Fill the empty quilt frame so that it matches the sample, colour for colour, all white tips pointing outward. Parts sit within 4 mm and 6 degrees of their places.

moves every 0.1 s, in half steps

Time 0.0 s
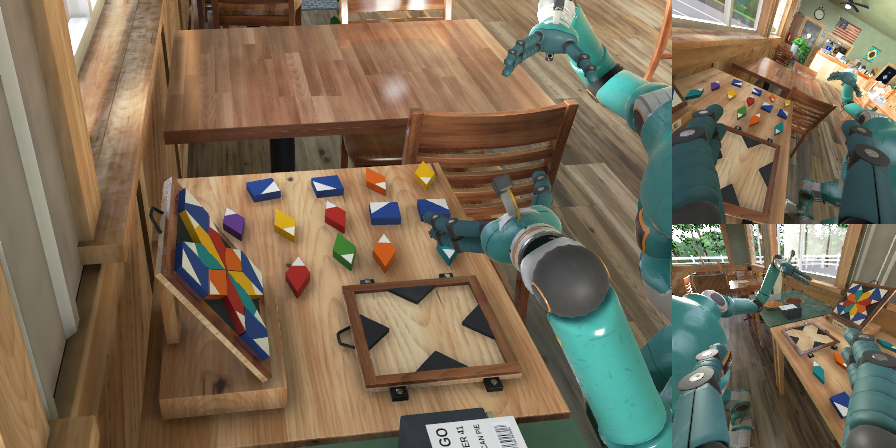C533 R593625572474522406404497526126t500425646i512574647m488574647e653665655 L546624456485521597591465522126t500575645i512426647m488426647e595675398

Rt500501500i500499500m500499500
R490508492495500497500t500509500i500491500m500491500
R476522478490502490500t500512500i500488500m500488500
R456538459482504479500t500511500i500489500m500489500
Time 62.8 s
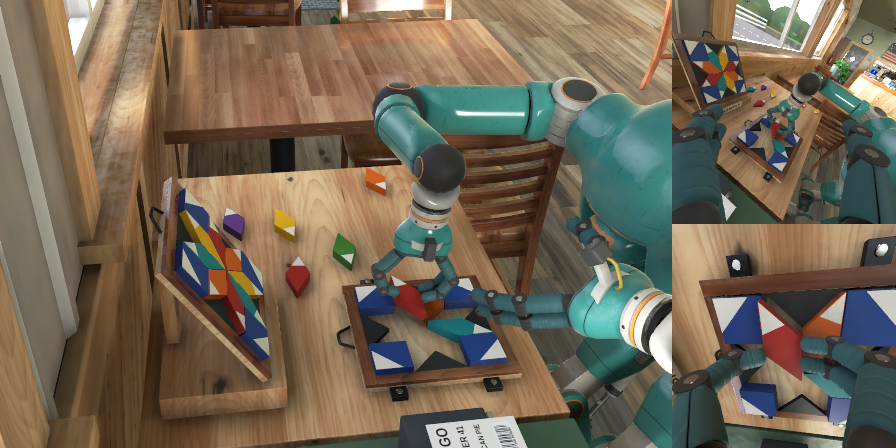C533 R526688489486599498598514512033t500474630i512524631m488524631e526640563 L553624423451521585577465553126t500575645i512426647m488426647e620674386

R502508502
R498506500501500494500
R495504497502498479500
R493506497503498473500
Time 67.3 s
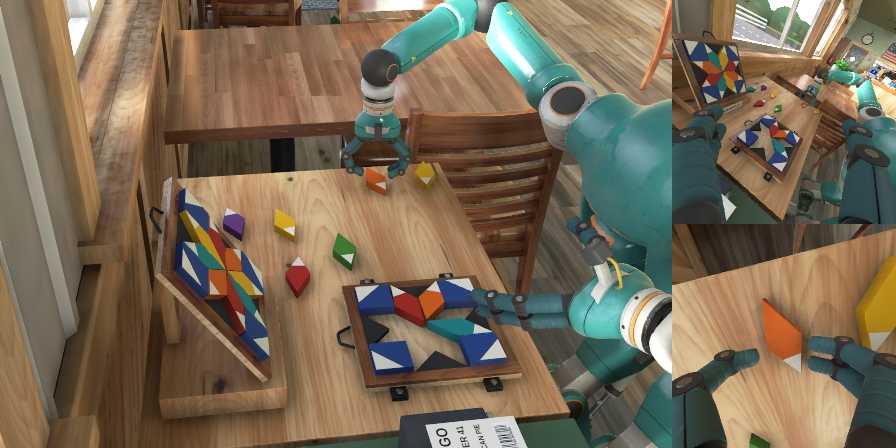C533 R519692595500600500600500497047t500467630i512532631m488531631e576619640 L553624423451521585577465553126t500575645i512426647m488426647e620674386

R502524500
R500516500
R500508500t500503500i500497500m500497500
Rt500504500i500496500m500496500
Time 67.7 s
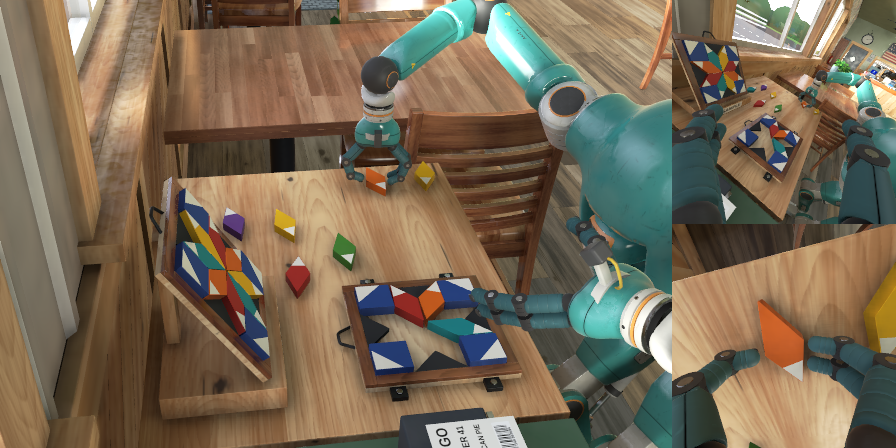C533 R519695595500600500600500496045t500468630i512531631m488531631e575619640 L553624423451521585577465553126t500575645i512426647m488426647e620674386

Ri500495500m500495500
R500500500t500507500i500495500m500495500
Ri500495500m500495500
Ri500495500m500495500
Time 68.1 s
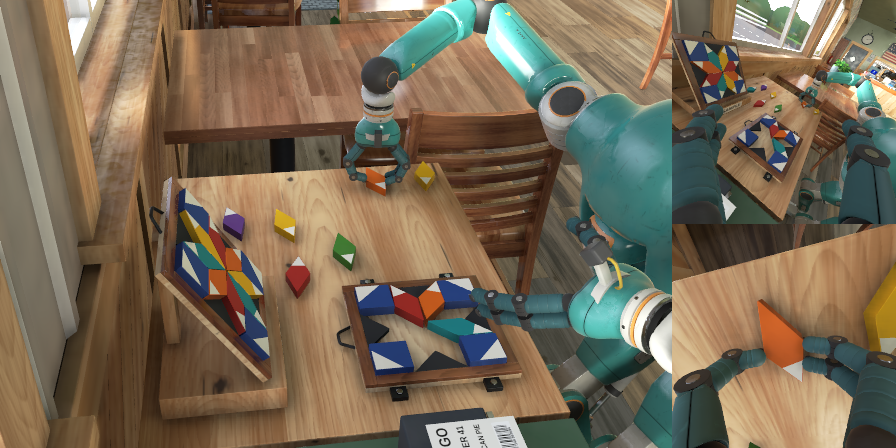C533 R519695595500600500600500496035t500473630i512526631m488526631e575619640 L553624423451521585577465553126t500575645i512426647m488426647e620674386

Rt500499499i500499499m500499499
Rt500501498i500498498m500498498
R500498500t500502498i500498498m500498498
R500482500t500503499i500497499m500497499
R499466496
R502464479500504500500t500503500i500497500
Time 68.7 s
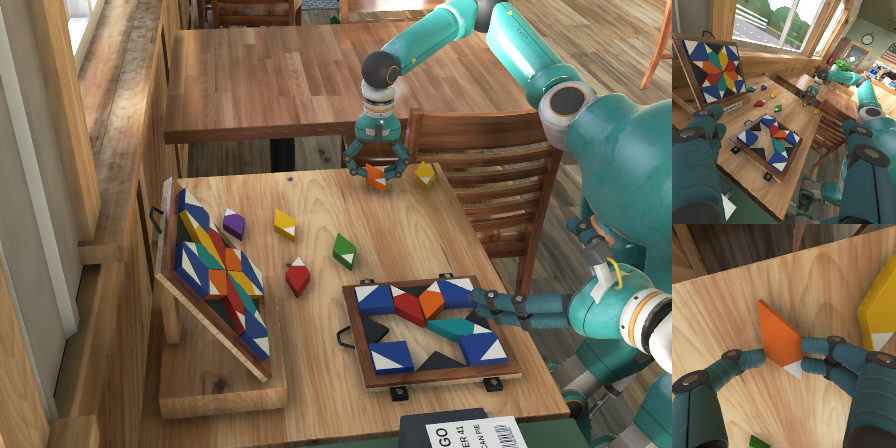C533 R519691594500600500600500496033t500473629i512524630m488524630e576619640 L553624423451521585577465553126t500575645i512426647m488426647e620674386

R504468455502508500500t500504499i500496499m500497500
R505474420502510500500t500505499
R506482393500514500500t500506498i500495498m500496499
R508490378500516500500m500495499
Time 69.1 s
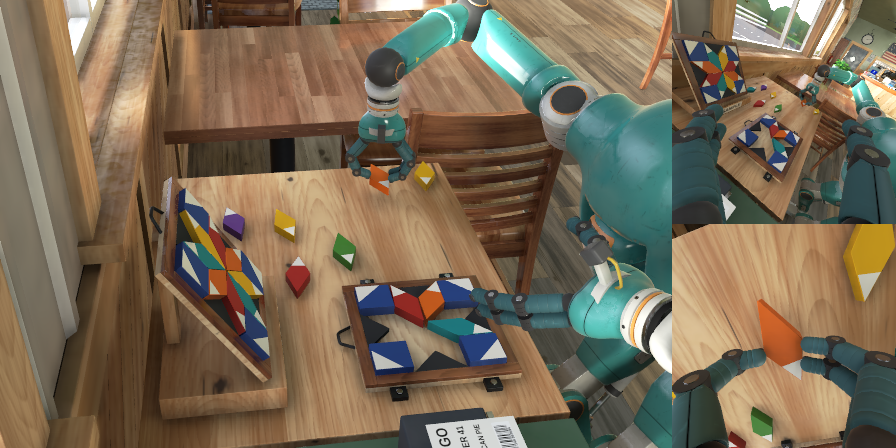C533 R520686578500600500599500488033t500474630i512524630m488524631e566624637 L553624423451521585577465553126t500575645i512426647m488426647e620674386

R509496372500518500500e400548442
R509500374500518500500e403540429
R509500372500518500500
R509500374498518500500
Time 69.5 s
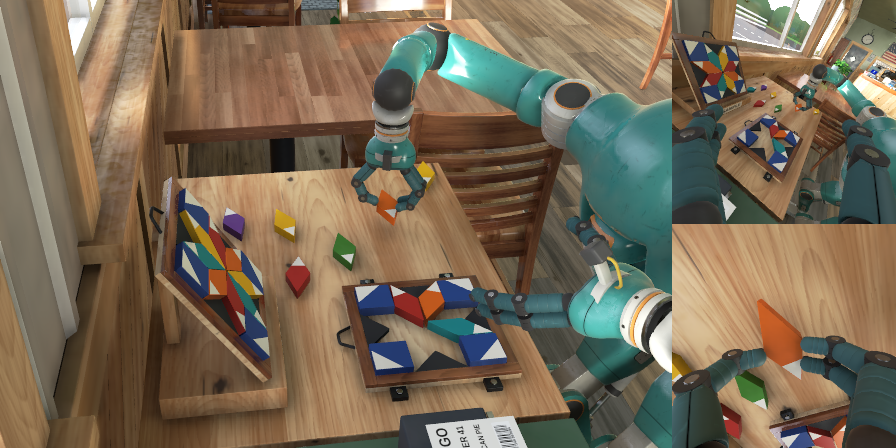C533 R522685550500600501597500475033t500474630i512524630m488524631e544634620 L553624423451521585577465553126t500575645i512426647m488426647e620674386

R509500372498518500500
R509500372500518500500
R509500372500518500500
R511500372498518500500e461504377
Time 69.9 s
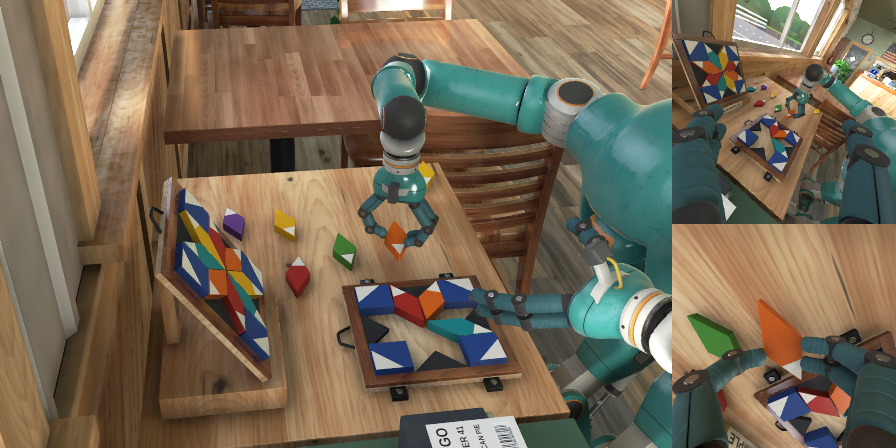C533 R524685522500600501593501462033t500474630i512524630m488524631e529640594 L553625423451521585577465553126t500575645i512426647m488426647e620674386

R511502372498518498500
R509502374498518500500
R509504372500518500500
R509502374500518500500
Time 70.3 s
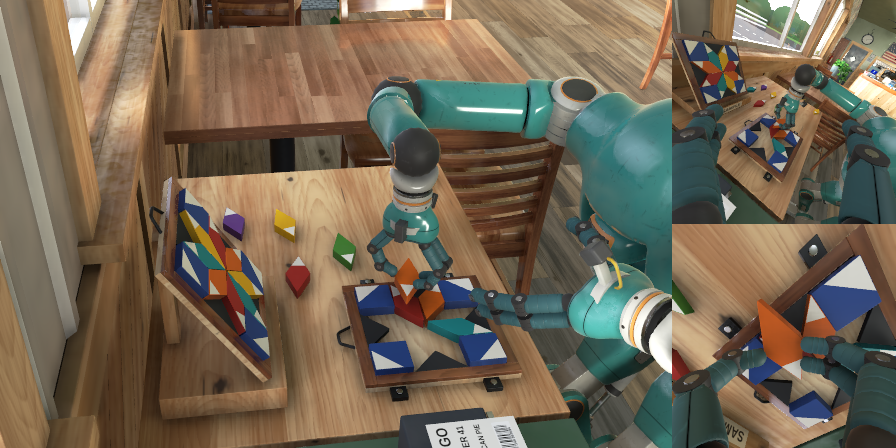C533 R526686497500600501587500451033t500474630i512524630m488524631e525640566 L553625423451521585577465553126t500575645i512426647m488426647e620674386

R510504378498516500500
R509504397498514500500
R507504415498512500500
R503502442498508500500
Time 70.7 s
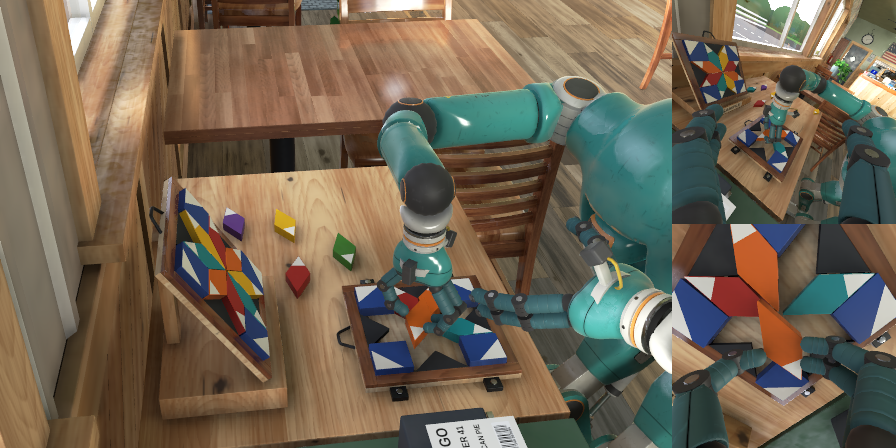C533 R528687472501600501581500441033t500474630i512524630m488524631e530639543 L553625423451521585577465553126t500575645i512426647m488426647e620674386

R502502467
R500502488498502502500
hold
hold
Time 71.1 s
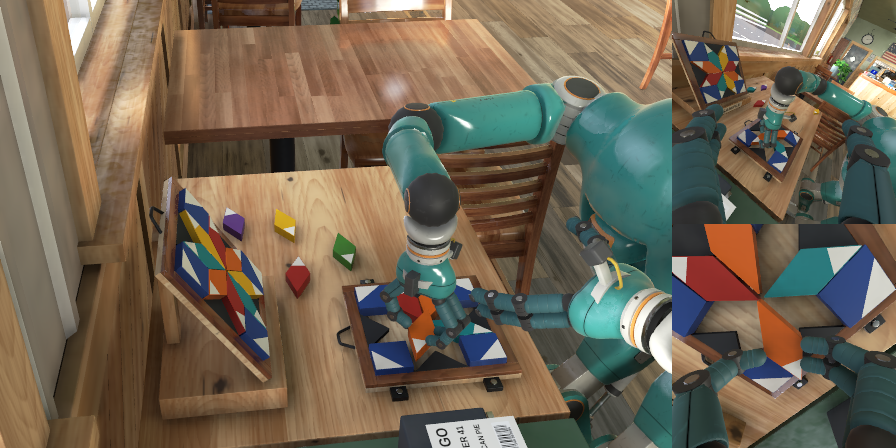C533 R528687466500600500579500438033t500474630i512524630m488524631e531639539 L553624423451521585577465553126t500575645i512426647m488426647e620674386

hold
hold
R500502500
R500504498
R500508498500500502500
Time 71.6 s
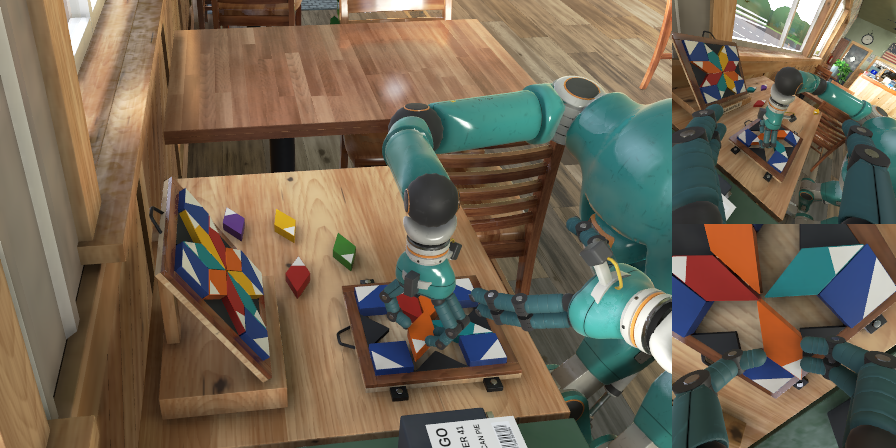C533 R528687466500600500579500438033t500474630i512524630m488524631e531640539 L553624423451521585577465553126t500575645i512426647m488426647e620674386

R500510500
R498512500
R498512500
R498510500
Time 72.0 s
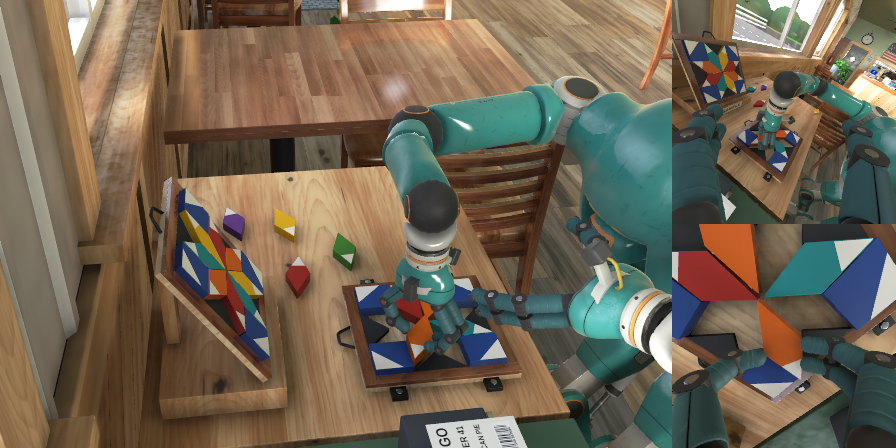C533 R528690466499600500579501438033t500474630i512524630m488524631e531641539 L553624423451521585577465553126t500575645i512426647m488426647e620674386

R500510500
R500510500
R500508498
R499506496
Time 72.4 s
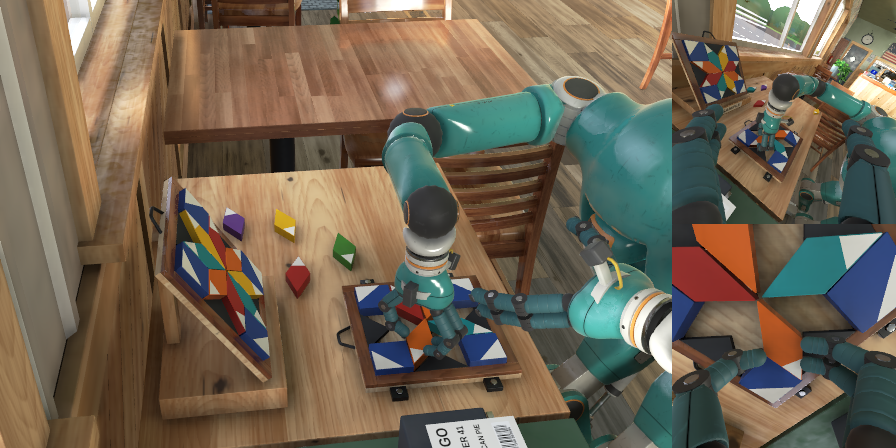C533 R528692466499600500579501438033t500474630i512524630m488524631e531642539 L553624423451521585577465553126t500575645i512426647m488426647e620674386

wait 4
Ri500494498m500496499
hold
hold
R500498500t500504498i500496498m500497499
Rt500501500i500499500m500499500
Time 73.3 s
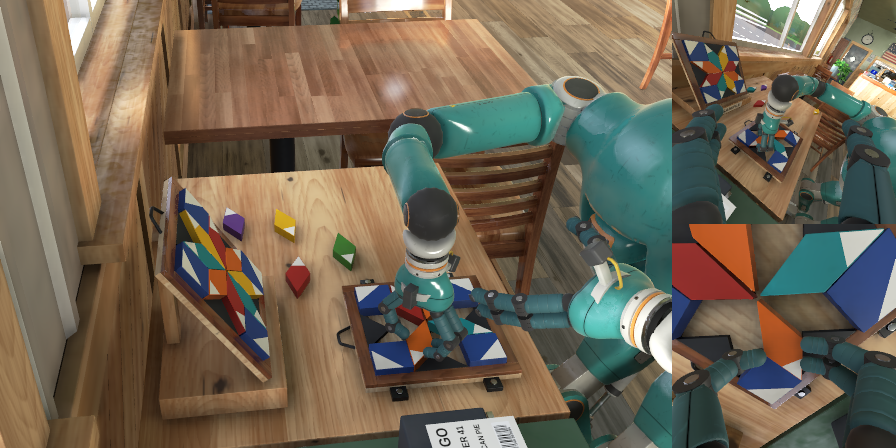C533 R528692465499600500579501439033t500474630i512524630m488524631e531642539 L553624423451521585577465553126t500575645i512426647m488426647e620674386

R500496500t500499500i500501500m500501500
R500492500t500497500i500503500m500503500
R500478500500500498500t500496500i500504500m500505500
R498468502t500494500i500507500m500508500
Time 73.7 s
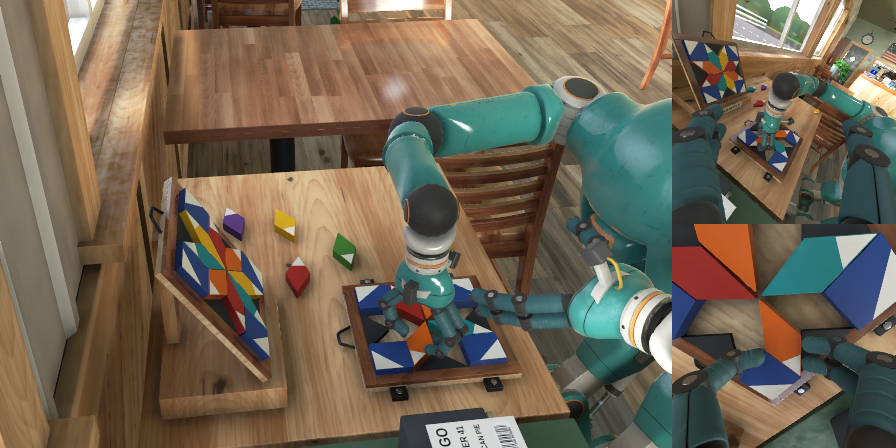C533 R528691465499600500579501439036t500472630i512525631m488525631e531641539 L553624423451521585577465553126t500575645i512426647m488426647e620674386

R487474519500496498500
R475488539500490498500
R458496569500484500500m500501499
R442496592500478500500
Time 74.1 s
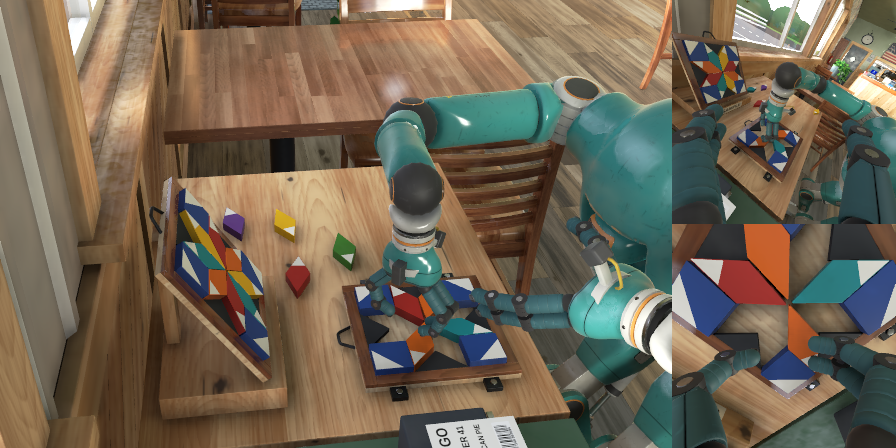C533 R522686474500600500583500444047t500467630i512531631m488532631e529639547 L553625423451521585577465553126t500575645i512426647m488426647e620674386

R434498606500474500500
R433500608500474500500
R431502609500474500500
R432500606500472500500
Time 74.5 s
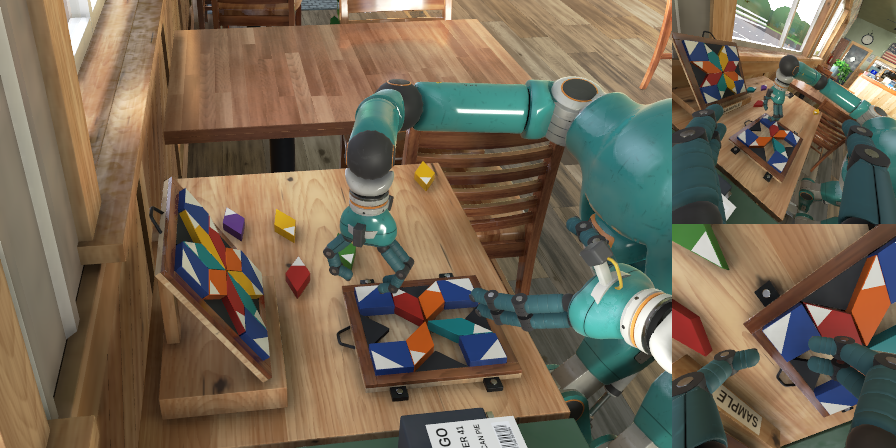C533 R509686495500600500591500459047t500467630i512532631m488532630e525640569 L553624423451521585577465553126t500575645i512426647m488426647e620674386

R434500606500472500500
R433500610500474500500
R433502608500474502500
R431506609500472502500
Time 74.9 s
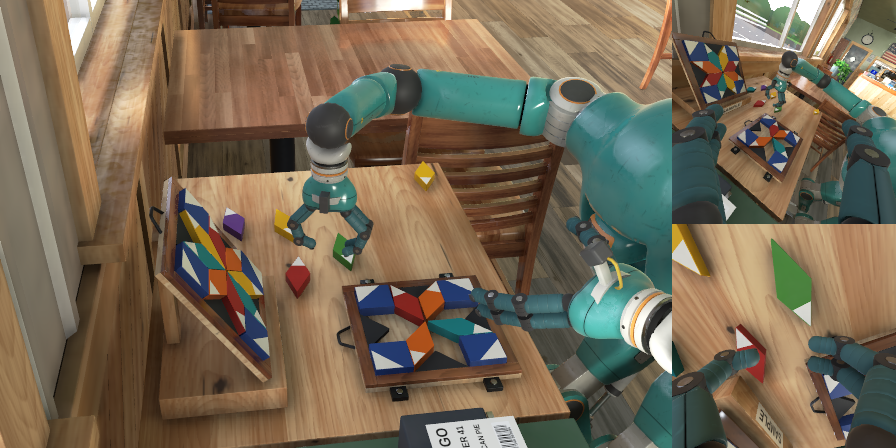C533 R493686521500600499598500481047t500467630i512532631m488532630e527640586 L553624423451521585577465553126t500575645i512426647m488426647e620674386

R432510606502472500500
R436510602502474500500
R444510590500478502500
R454508572500482502500
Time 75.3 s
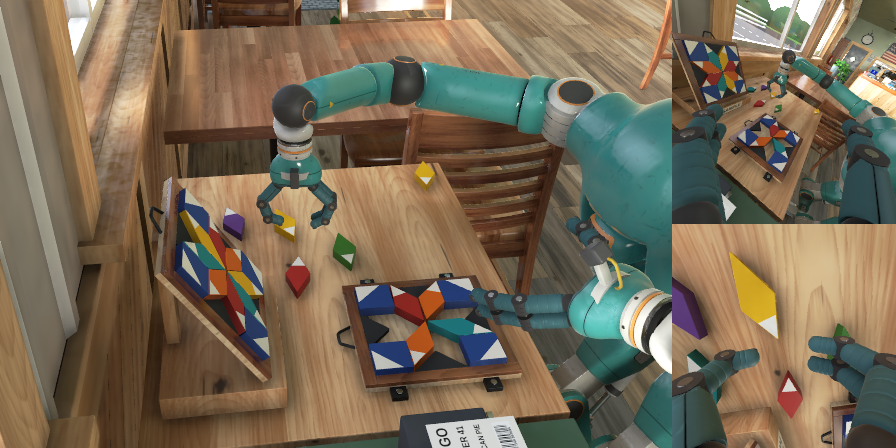C533 R479688544500600500600500500047t500467630i512532631m488532630e530640596 L553624423451521585577465553126t500575645i512426647m488426647e620674386

R468506549500488500500
R483504528500492500500
R492502512
hold
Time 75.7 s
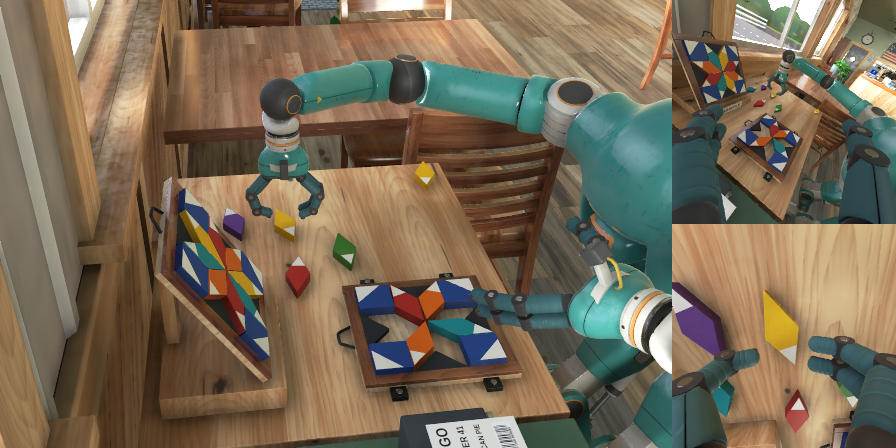C533 R474689551501600500600499507047t500467630i512532631m488532630e531640598 L553624423451521585577465553126t500575645i512426647m488426647e620674386

hold
hold
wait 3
R498504502500506500500
R497508507500510500500
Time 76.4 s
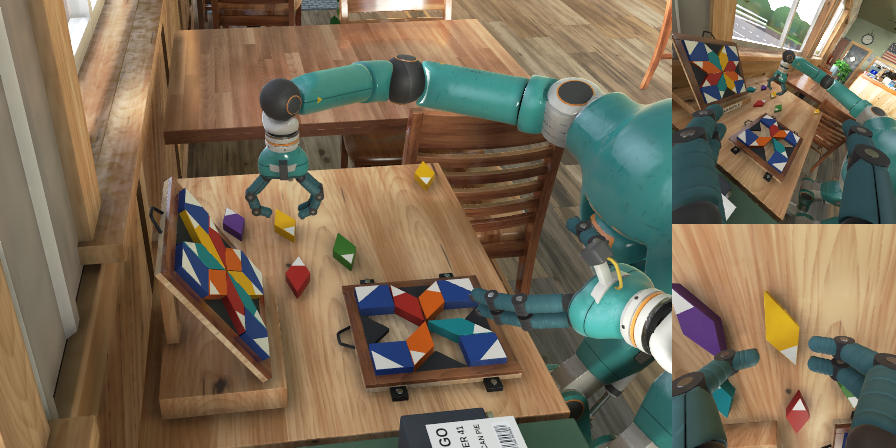C533 R474689551500600500600500505047t500467630i512532631m488532630e531640598 L553624423451521585577465553126t500575645i512426647m488426647e620674386

R498514509500510500500
R499518506500510500500
R500522502
R500522500
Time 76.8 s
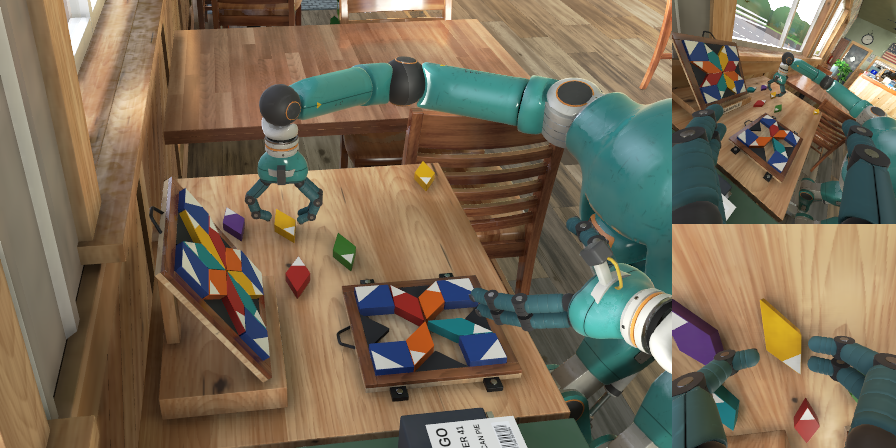C533 R473693553500600500600500499047t500467630i512532631m488532630e531642599 L553624423451521585577465553126t500575645i512426647m488426647e620674386

R500516498
R500510500t500504500i500496500m500496500
Ri500495500m500495500
Ri500495500
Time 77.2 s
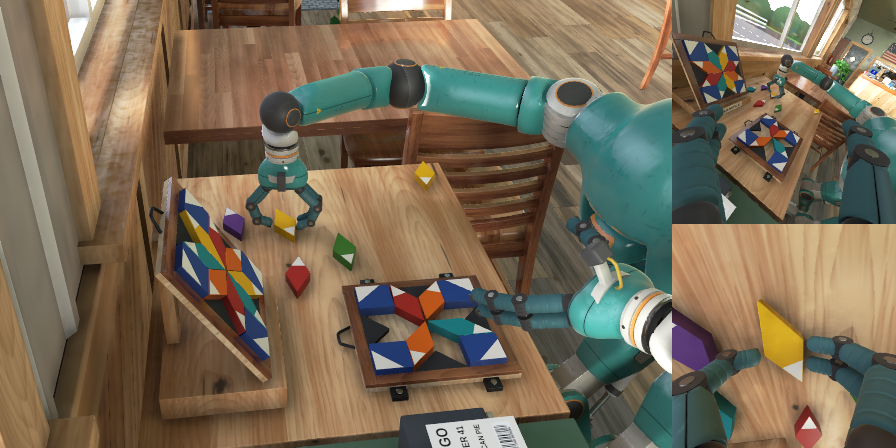C533 R473696552500600500600500499043t500469630i512529631m488529630e531643599 L553624423451521585577465553126t500575645i512426647m488426647e620674386

Rt500506500i500495500m500495500
Ri500495500m500495500
Ri500495500m500495500
Rt500499499i500499500m500499500
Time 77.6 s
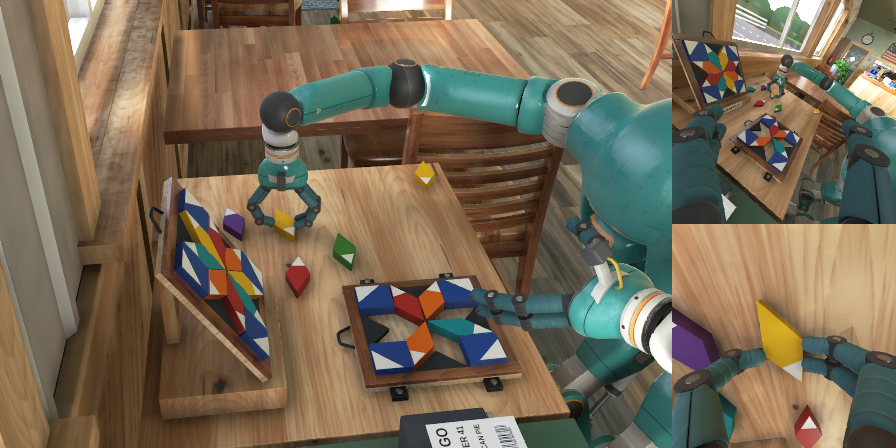C533 R473695552500600500600500499035t500473630i512525631m488525631e531643599 L553624423451521585577465553126t500575645i512426647m488426647e620674386

Rt500501498i500498499m500499499
R500498500t500502498m500499499
R500482500t500504499i500497499m500497499
R504466497500498500500
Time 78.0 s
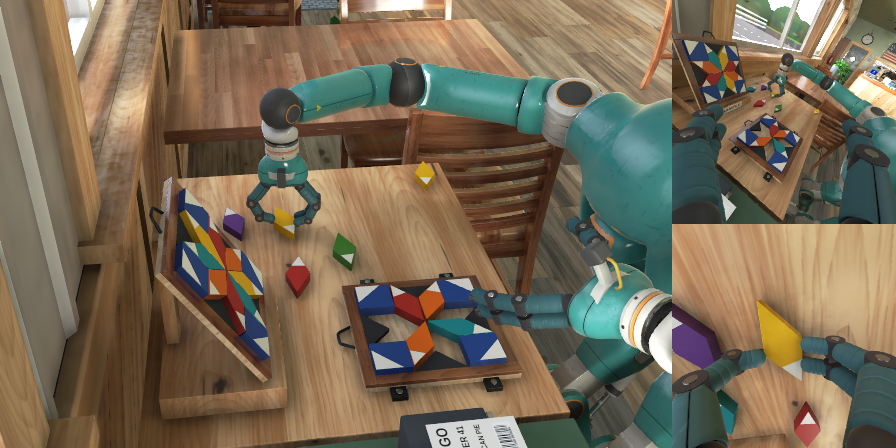C533 R474694553500600500600500499033t500473629i512524630m488524630e531642599 L553625423451521585577465553126t500575645i512426647m488426647e620674386

R515462485500488500500i500496499m500497499
R533466469500476500500t500504499m500496499
R557474447500462500500t500505498i500495498e503486504
R578480428500448502500t500506498m500495499e500488498
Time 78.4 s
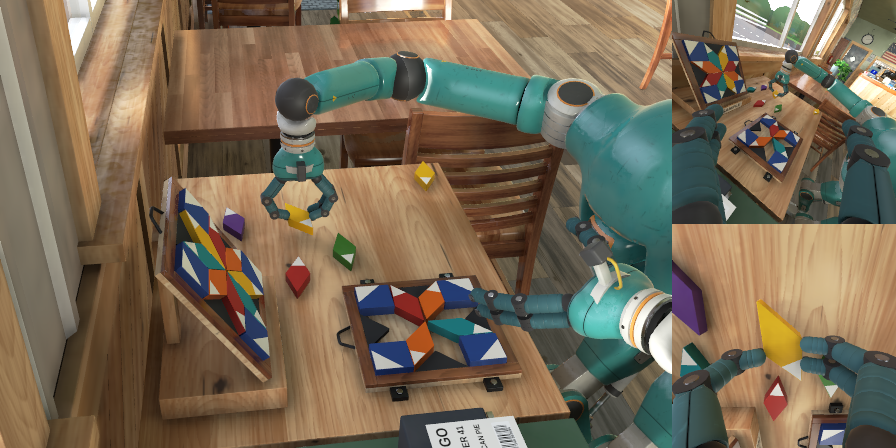C533 R483686543500600500598500521033t500473630i512524631m488524630e531639599 L553625423451521585577465553126t500575645i512426647m488426647e620675386

R589490420500440500500e496494489
R590494418500438500500
R592502418500438498500
R592502418500438498500
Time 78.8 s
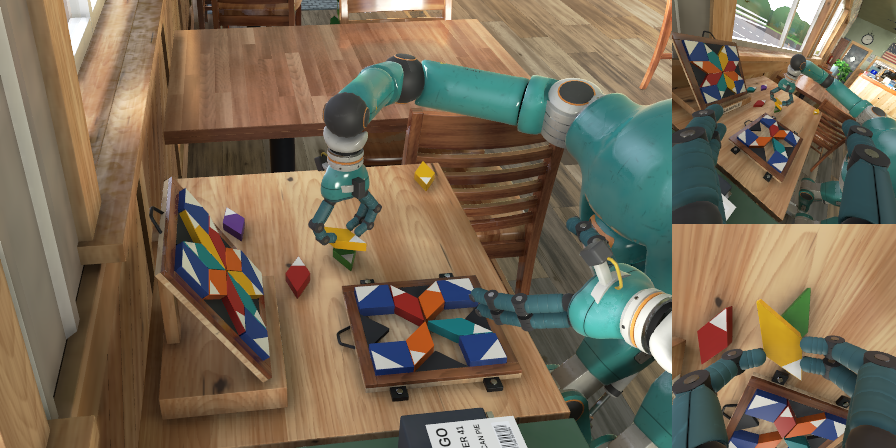C533 R503685525500600500577500564033t500473630i512524631m488524631e530639595 L553624423451521585577465553126t500575645i512426647m488426647e620674386

R592500416502438500500
R592500416504438499500
R594500415508438499500
R592502416510438498500e489480408
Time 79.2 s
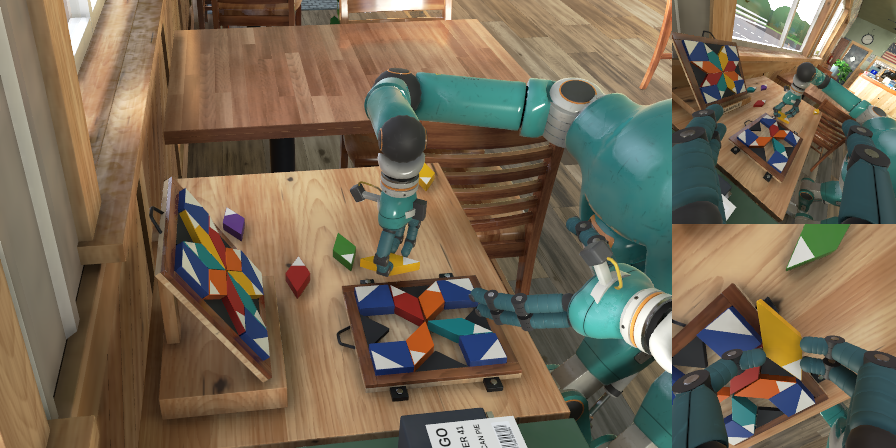C533 R524686507499600505539496592033t500473630i512524631m488524631e526640580 L553624423451521585577465553126t500575645i512426647m488426647e620674386

R590502416509440496500e496470401
R586502419511442496500e504464400
R577504431509450496500e510472402
R563504443507458497500
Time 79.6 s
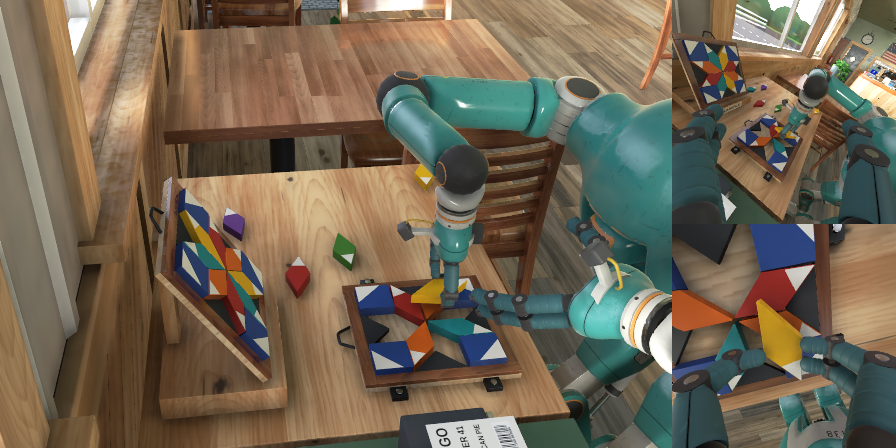C533 R542686490498599512498488599033t500473630i512524631m488524631e527633558 L553625423451521585577465553126t500575645i512426647m488426647e620674386

R542502462505472495500
R521500480502486498500
R509500492500494500500
hold
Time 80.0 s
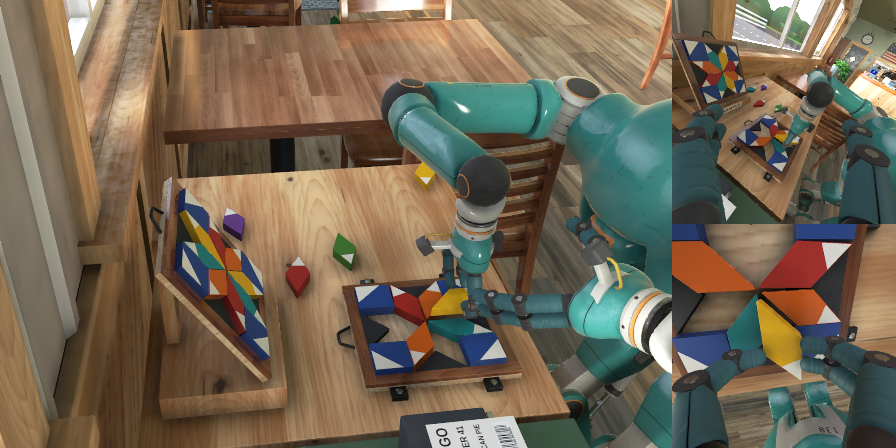C533 R547686486498599514487486598033t500473630i512524631m488524631e528633550 L553624423451521585577465553126t500575645i512426647m488426647e620674386

hold
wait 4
R500502500
R498504500
R496508501500502500500
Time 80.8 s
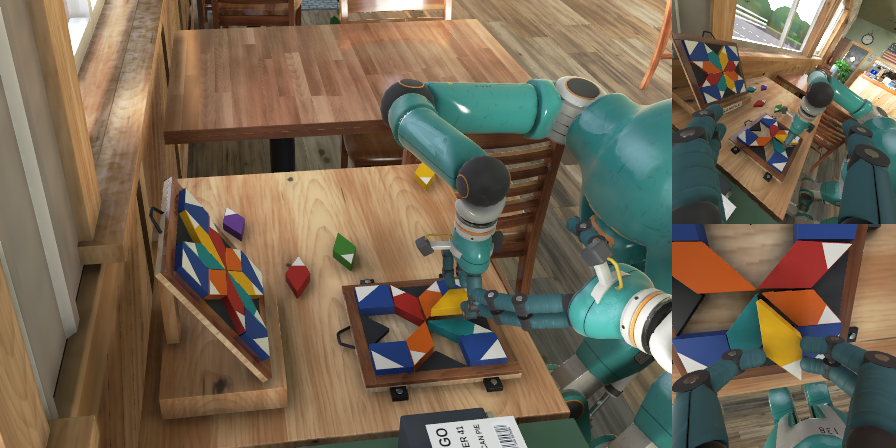C533 R546687486498599514488486598033t500473630i512524631m488524631e528633550 L553624423451521585577465553126t500575645i512426647m488426647e620674386

R498510500
R500510498
R497506496
R497504494
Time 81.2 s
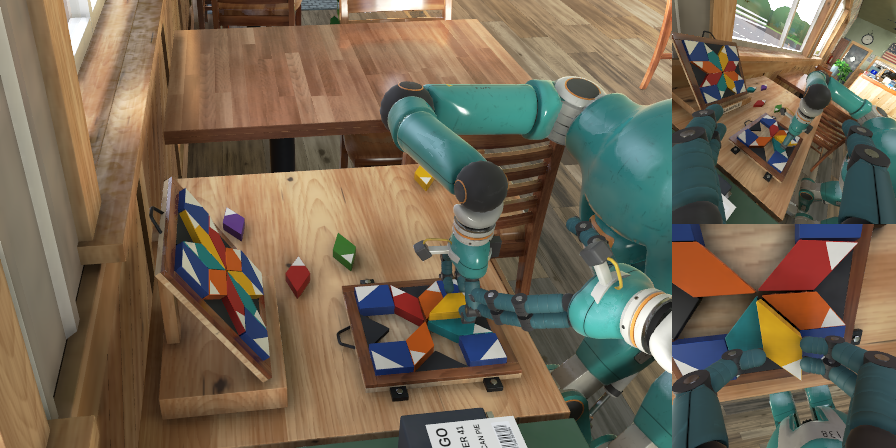C533 R546689486498599514489486598033t500473630i512524631m488524631e528634550 L553624423451521585577465553126t500575645i512426647m488426647e620674386

R497506496
R498508502494500499500m500495498
R497506507479500496500
R495506507473500497500
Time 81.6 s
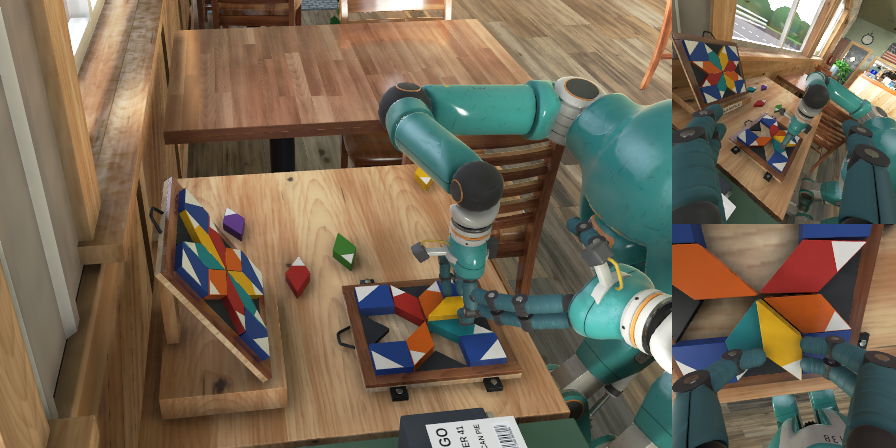C533 R545690486499600510489490599033t500473630i512524631m488524631e527636554 L553625423451521585577465553126t500575645i512426647m488426647e620674386

R497508505
R500510500496500499500
R502508500
R503504504
